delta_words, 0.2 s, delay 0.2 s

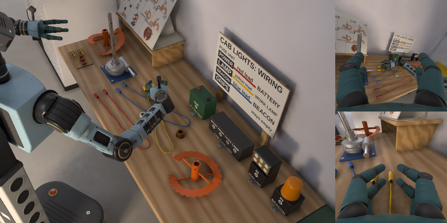R -47 1138 1287, -22 32 92, 97 0 23, 24, tips 19 -20 131, 19 20 131, -19 19 131, -19 -20 131. L -430 819 1269, 100 7 5, 7 -31 -95, 112, tips 19 66 131, 19 -66 131, -19 -66 131, -19 66 131. Base. Camera 1180, 1 72 70, 100 -1 0

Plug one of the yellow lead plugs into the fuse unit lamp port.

R left 1 down 4 away 3t500500500i500499500m500500500r500500500 L right 0 B500500500
